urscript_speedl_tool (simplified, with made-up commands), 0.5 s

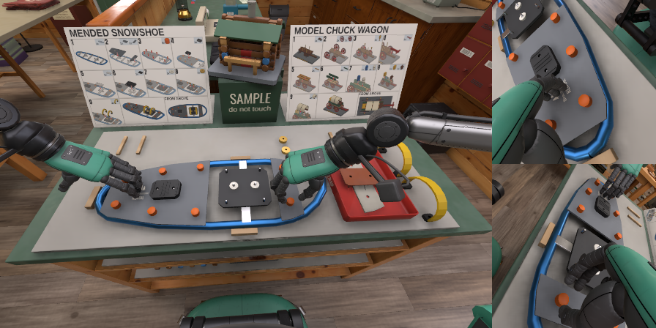R 110 386 220, 0 100 -1, -100 0 5, 26, tips 15 26 124, 24 68 126, 6 68 125, -10 41 65, -22 40 58. L -341 402 238, -24 97 -1, -97 -24 -6, 96, tips 15 29 114, 21 -122 114, 4 -122 115, -13 -123 111, -29 -119 90. Base. Head -3 43. Camera 1279, 1 78 63, 100 -1 0

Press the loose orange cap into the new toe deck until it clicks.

right: speedl(in_tool([-0.018, -0.038, 0.006, 0.02, 0.00, 0.00]), a=5)
right: rq_move(184)
right: set_thumb([0.000, 0.000, 0.000])
right: set_index([0.000, 0.000, 0.000])
right: set_middle([0.000, 0.000, 0.000])
right: set_ring([0.000, -0.002, 0.002])
right: set_little([-0.001, 0.000, 0.003])
left: speedl(in_tool([0.000, 0.000, 0.000, 0.00, 0.00, 0.00]), a=5)
left: rq_move(0)
left: set_thumb([0.000, 0.000, 0.000])
left: set_index([0.000, 0.000, 0.000])
left: set_middle([0.000, 0.000, 0.000])
left: set_ring([0.000, 0.000, 0.000])
left: set_little([0.000, 0.000, 0.000])
set_base([0.000, 0.000, 0.000])
set_head([0.00, 0.00])
